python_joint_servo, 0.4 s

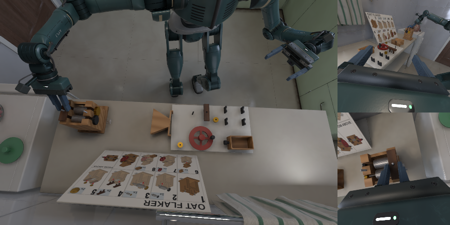R joints 120 99 -103 87 -95 72 -1, 420 -642 168, 55 -11 -83, -20 -98 0, 23. L joints 2 33 22 122 -67 76 -53, 389 218 190, 35 -93 -7, -93 -34 -10, 110. Torso joints 303. Base. Camera 673 -250 739, -29 2 -96, 14 99 -2
right.servo_j([2.091, 1.725, -1.803, 1.516, -1.659, 1.254, -0.009])
right.gripper.move(0.023)
left.servo_j([0.029, 0.583, 0.390, 2.129, -1.173, 1.324, -0.926])
left.gripper.move(0.110)
torso.move(0.303)
base.move(0.000, 0.000, 0.000)

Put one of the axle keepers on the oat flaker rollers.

right.servo_j([2.189, 1.737, -1.914, 1.521, -1.676, 1.240, -0.010])
right.gripper.move(0.013)
left.servo_j([0.028, 0.581, 0.387, 2.127, -1.176, 1.324, -0.928])
torso.move(0.304)
